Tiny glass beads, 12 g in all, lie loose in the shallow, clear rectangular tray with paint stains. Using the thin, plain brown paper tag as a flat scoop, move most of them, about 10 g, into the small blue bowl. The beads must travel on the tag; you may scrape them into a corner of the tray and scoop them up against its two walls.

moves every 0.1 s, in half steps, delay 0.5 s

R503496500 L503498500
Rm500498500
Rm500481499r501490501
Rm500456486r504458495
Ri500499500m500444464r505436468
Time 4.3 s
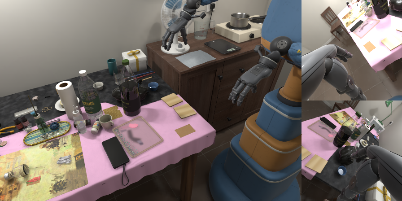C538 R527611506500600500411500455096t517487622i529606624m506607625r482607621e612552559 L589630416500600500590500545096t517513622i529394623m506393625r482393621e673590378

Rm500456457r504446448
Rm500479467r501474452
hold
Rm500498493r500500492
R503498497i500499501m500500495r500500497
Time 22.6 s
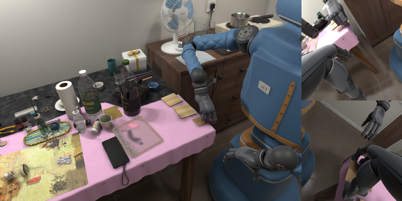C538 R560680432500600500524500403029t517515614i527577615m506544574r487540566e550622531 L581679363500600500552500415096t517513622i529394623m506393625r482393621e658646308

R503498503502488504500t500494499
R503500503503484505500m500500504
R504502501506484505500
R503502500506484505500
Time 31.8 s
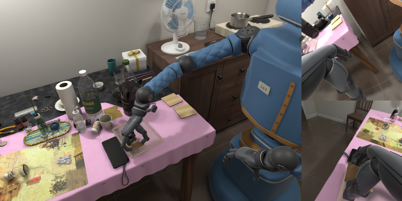C538 R475671384525590464411506454028t517517608i527577609m506545566r487541558e535623473 L581679363500600500552500415096t517513622i529394623m506393625r482393621e658646308

hold
hold
hold
R503498503
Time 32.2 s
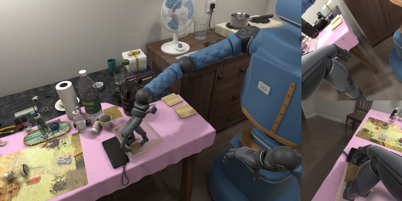C538 R474673385523591465411505454028t517517608i527577609m506545566r487541558e536624473 L581679363500600500552500415096t517513622i529394623m506393625r482393621e658646308

hold
hold
hold
hold
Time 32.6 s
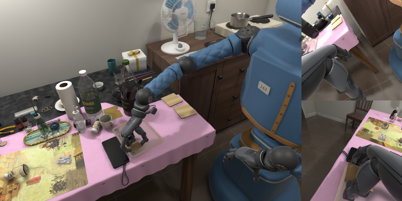C538 R474673385523591465411505454028t517517608i527577609m506545566r487541558e536624473 L581679363500600500552500415096t517513622i529394623m506393625r482393621e658646308

hold
hold
hold
hold
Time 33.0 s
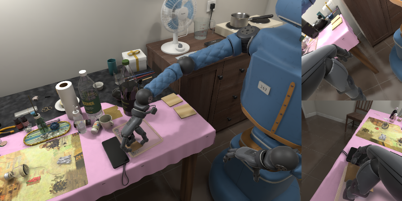C538 R474673385523591465411505454028t517517608i527577609m506545566r487541558e536624473 L581679363500600500552500415096t517513622i529394623m506393625r482393621e658646308

R504496501
hold
hold
hold
